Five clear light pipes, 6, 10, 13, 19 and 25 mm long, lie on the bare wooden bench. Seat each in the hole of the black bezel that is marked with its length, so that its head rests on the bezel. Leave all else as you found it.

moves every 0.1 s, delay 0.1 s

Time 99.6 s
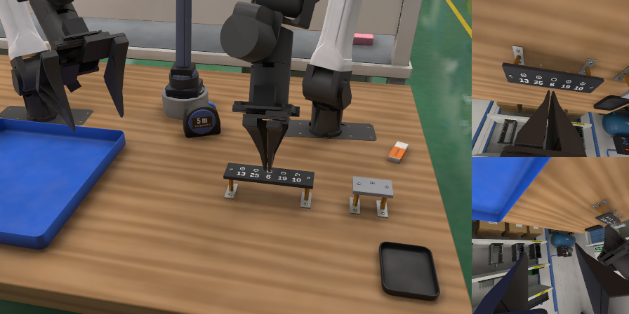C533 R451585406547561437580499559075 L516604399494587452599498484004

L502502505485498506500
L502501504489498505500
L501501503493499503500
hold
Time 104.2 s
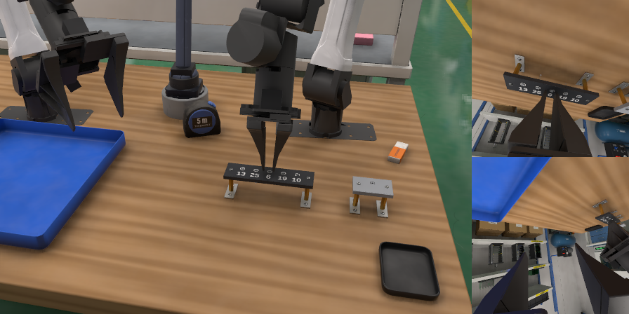C533 R451585406547561437580499559075 L517606402494590457600502491013

L495443491485516509540
L496432489479520510532
L498432490477521508500
L498442492478518506500
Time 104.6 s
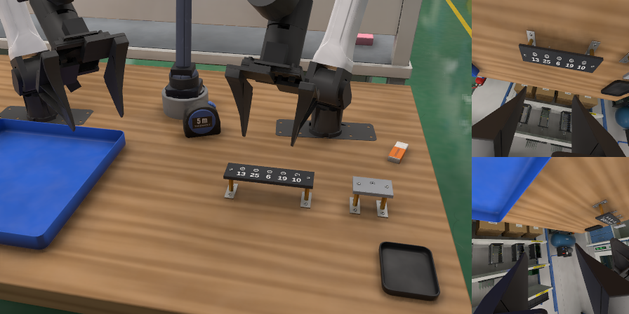C533 R451585406547561437580499559075 L515588400476580445595509472075

L497455493482513504500
L498474495489507502500
L499485496
hold
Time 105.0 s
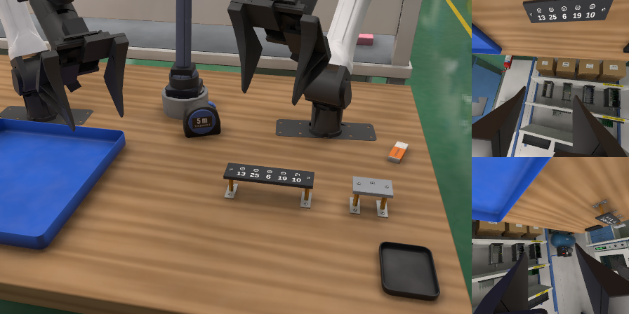C533 R451585406547561437580499559075 L514572398461565435588505453075

hold
hold
hold
hold
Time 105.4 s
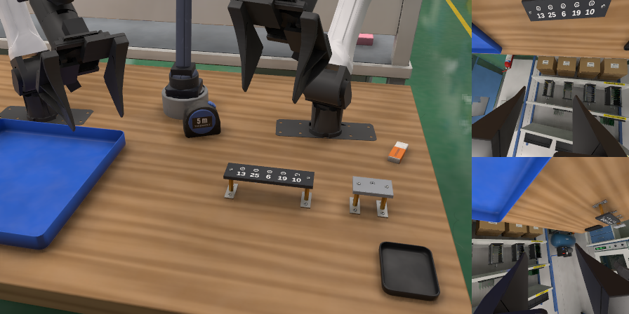C533 R451585406547561437580499559075 L515572397461565434588504453075

hold
hold
hold
hold
